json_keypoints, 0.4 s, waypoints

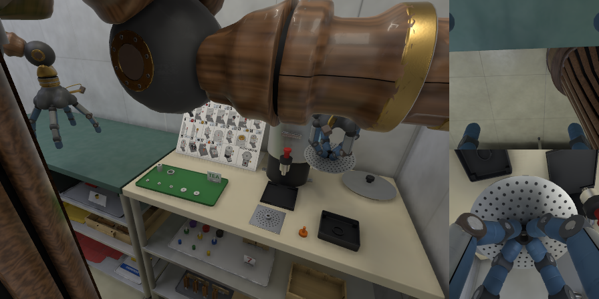R 503 -470 248, 25 -4 -97, 84 50 20, 15, tips 0 -18 178, 18 0 178, 0 16 178, -17 0 178. L 354 474 189, 1 0 -100, 68 -74 0, 195, tips 0 110 179, 110 0 179, 0 -110 179, -110 0 179. Base. Camera -147 -403 548, 82 34 -46, 39 -92 2
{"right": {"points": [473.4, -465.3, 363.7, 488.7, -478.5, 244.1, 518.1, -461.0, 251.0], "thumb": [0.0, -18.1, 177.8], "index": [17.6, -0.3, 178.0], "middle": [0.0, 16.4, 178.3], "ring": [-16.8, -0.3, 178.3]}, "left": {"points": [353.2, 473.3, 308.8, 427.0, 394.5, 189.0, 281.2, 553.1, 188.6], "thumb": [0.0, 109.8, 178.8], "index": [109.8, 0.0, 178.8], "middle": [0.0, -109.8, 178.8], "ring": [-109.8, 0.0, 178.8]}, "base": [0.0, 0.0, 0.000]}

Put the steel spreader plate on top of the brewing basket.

{"right": {"points": [492.5, -416.2, 436.6, 520.8, -424.7, 319.9, 537.7, -414.5, 325.0], "thumb": [0.0, -7.2, 171.8], "index": [0.9, 0.6, 168.3], "middle": [-0.7, -0.3, 168.5], "ring": [0.1, -0.3, 168.4]}, "left": {"points": [353.2, 473.5, 308.9, 427.0, 394.6, 189.2, 281.2, 553.2, 188.6]}, "base": [-0.1, -0.1, 0.000]}
